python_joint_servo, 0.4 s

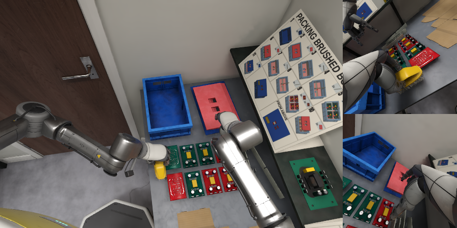R joints 13 68 -26 117 51 -54 24, 575 -402 985, 0 0 -100, 94 33 0, 74, tips 9 -10 133, 16 112 134, 6 47 81, -11 44 71. L joints 52 15 -90 106 22 -57 47, 413 -190 886, 0 -1 -100, -39 92 -1, 11, tips 16 -33 133, 25 -63 134, 7 -57 135, -10 -68 131. Torso joints 854. Base. Camera 187 -297 1766, 47 12 -88, 25 -97 0
right.servo_j([0.224, 1.181, -0.458, 2.041, 0.887, -0.944, 0.414])
right.gripper.move(0.074)
right.move_thumb(0.009, -0.010, 0.133)
right.move_index(0.016, 0.112, 0.134)
right.move_middle(0.006, 0.047, 0.081)
right.move_ring(-0.011, 0.044, 0.071)
left.servo_j([0.905, 0.254, -1.569, 1.857, 0.389, -0.993, 0.817])
left.gripper.move(0.011)
left.move_thumb(0.016, -0.033, 0.133)
left.move_index(0.025, -0.063, 0.134)
left.move_middle(0.007, -0.057, 0.135)
left.move_ring(-0.010, -0.068, 0.131)
torso.move(0.854)
base.move(0.000, 0.000, 0.000)

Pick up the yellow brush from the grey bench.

right.servo_j([0.226, 1.180, -0.460, 2.037, 0.888, -0.943, 0.412])
right.move_middle(0.007, 0.047, 0.081)
left.servo_j([0.814, 0.261, -1.615, 1.875, 0.281, -1.009, 0.847])
left.gripper.move(0.000)
left.move_thumb(0.012, -0.042, 0.130)
left.move_index(0.024, -0.058, 0.133)
left.move_middle(0.007, -0.055, 0.134)
left.move_ring(-0.011, -0.066, 0.130)
